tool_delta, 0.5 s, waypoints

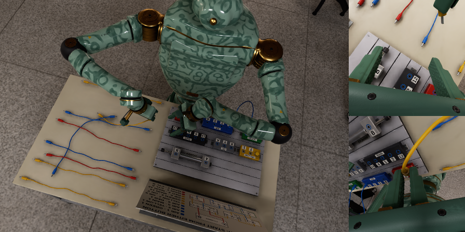R -12 1030 467, 34 94 6, -82 27 50, 10. L 83 1052 442, -58 81 -7, -12 0 99, 71. Base. Camera 2083, 8 90 42, 100 -9 0

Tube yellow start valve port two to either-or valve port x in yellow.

R480483387488526469490 L506542567500500500500 B500500500
